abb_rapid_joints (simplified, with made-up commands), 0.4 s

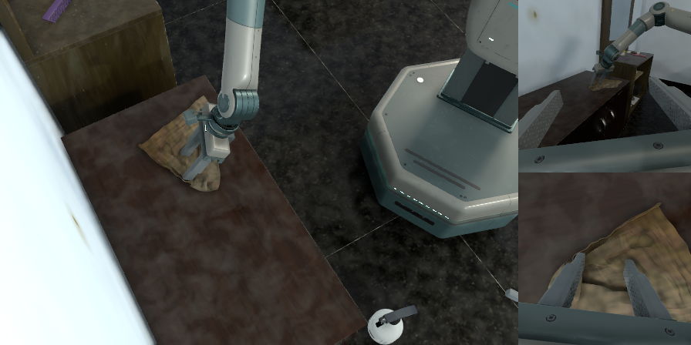R joints -65 134 28 91 -109 47 104, 701 -534 530, 35 -36 -87, -74 -67 -2, 58. L joints 47 41 -22 92 -52 73 -42, 629 176 807, 4 -100 -7, -98 -5 21, 128. Torso joints 349. Camera 1133 -57 1664, -40 -25 -88, -55 83 1
T_ROB_R: MoveAbsJ [-65.1,134.4,28.4,91.2,-109.0,47.3,104.1], v10, fine, tool0;
T_ROB_R: g_MoveTo 57.7;
T_ROB_L: MoveAbsJ [47.4,41.5,-21.8,92.2,-51.7,72.9,-42.2], v10, fine, tool0;
T_ROB_L: g_MoveTo 128.0;
Set_torso [348.8];

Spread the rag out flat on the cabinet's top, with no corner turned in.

T_ROB_R: MoveAbsJ [-66.3,136.3,29.2,89.3,-107.6,47.2,103.8], v40, fine, tool0;
T_ROB_R: g_MoveTo 79.7;
